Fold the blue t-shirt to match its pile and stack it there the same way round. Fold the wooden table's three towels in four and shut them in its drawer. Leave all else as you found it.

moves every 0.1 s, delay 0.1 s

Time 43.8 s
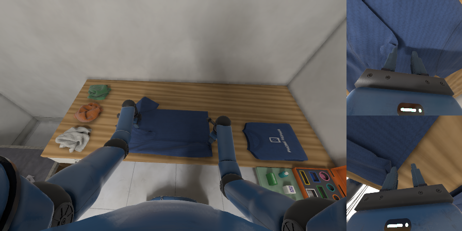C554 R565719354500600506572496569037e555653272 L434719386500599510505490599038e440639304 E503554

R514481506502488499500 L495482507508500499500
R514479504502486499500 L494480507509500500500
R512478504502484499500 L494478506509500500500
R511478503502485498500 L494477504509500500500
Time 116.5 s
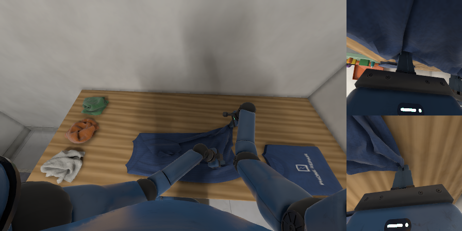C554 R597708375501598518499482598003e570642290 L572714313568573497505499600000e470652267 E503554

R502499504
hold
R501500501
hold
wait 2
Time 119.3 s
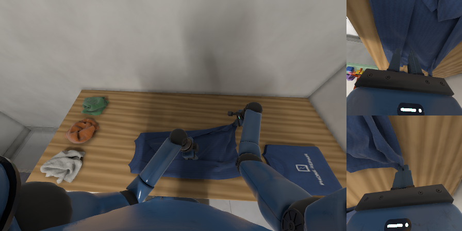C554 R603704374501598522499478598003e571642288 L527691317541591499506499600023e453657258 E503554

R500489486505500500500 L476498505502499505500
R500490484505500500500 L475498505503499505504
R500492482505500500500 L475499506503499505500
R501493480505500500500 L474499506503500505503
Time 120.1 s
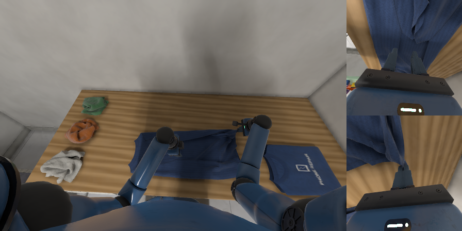C554 R603697357502593536499464593003e565653268 L505690322528596507504491600038e448658253 E503554

R499501477505500500500 L477500506501500504500
R499505477505500500500 L479500507501500504504
R499509477505500500500 L482500506500500504500
R499511478505500500500 L483500505500499503503
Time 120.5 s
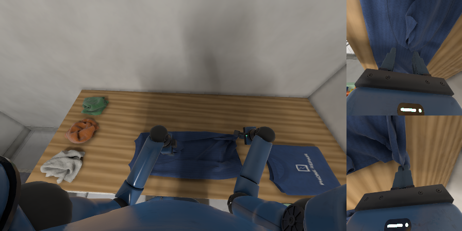C554 R602698347502590544499456590003e560657255 L495690325522597509505490599045e447658252 E503554

R499512480504500500500 L486500504
R499514482504500499500 L489499502
R499515484504500499500 L492499501
R499516487503500500500 L494500501
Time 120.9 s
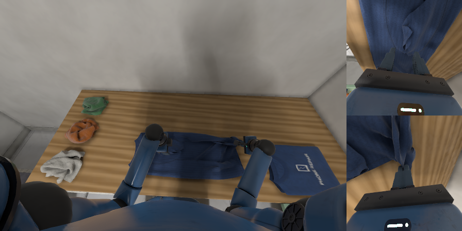C554 R601704339503587549498451587003e555658245 L490690326520597509505490599048e446658252 E503554

R500515490502500500500 L497500500
R500511494502501500500 L498500500500500501503
R500506497
R500502499500500500500
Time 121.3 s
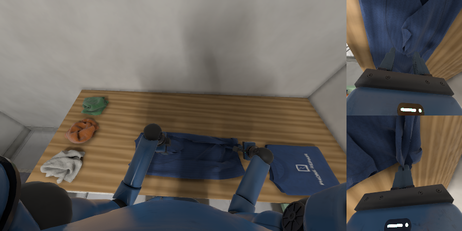C554 R601710335503585552499448585003e551658241 L488690326520598509505490599048e446658251 E503554

hold
L500500500500500500503
hold
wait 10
R500503497495500500500
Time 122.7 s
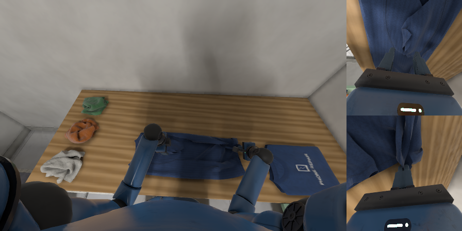C554 R601710335503585552499448585003e551658241 L488690326520598509505490599051e446658251 E503554

R501507494490500501530
R502505495490500501500
R501501498493500500500
R501499499495500500500
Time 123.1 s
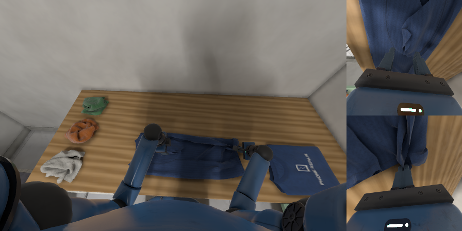C554 R602712333502590543499457590007e553658244 L488690326520598509505490599051e446658251 E503554

R501498498496500500500
R501498499496500500500
R502498499496499500500
R507496499497496499500
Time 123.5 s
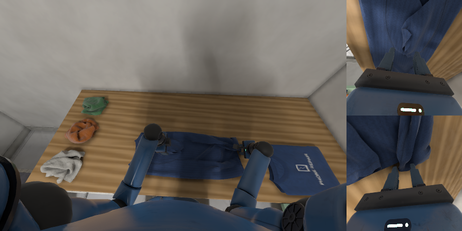C554 R602711333502593536499464593033e555658246 L488690326520598509505490599051e446658251 E503554

R513494498497493498504
R519491497497490497500
R521488496496487496507
R516487496496485495500
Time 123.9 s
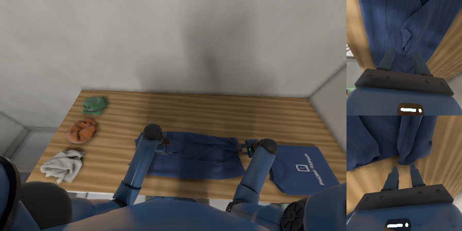C554 R607709332501595532489468594033e558658250 L488690326520598509505490599051e446658251 E503554

R510487495496484495507
R507486493496483494500
R506486492496483494500
R504487489497483494500
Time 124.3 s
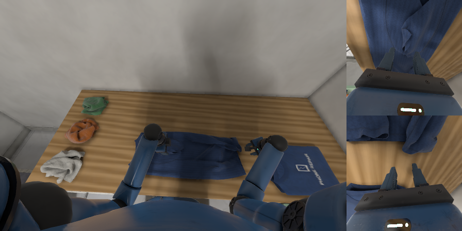C554 R613703329502596527464476590042e561657253 L488690326520598509505490599051e446658251 E503554

R504488487497483493505
R503489485496483493500
R502489484496484493500
R502489484497485493500
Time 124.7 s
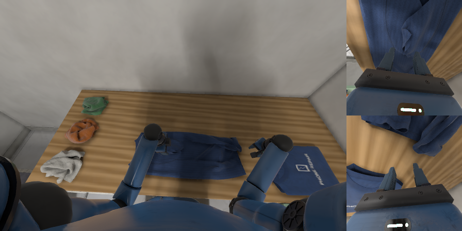C554 R615698324505597522439485578047e561657252 L488690326520598509505490599051e446658251 E503554

R501490484497486494503
R500493486497489495500
R501495490498492496500
R500497495
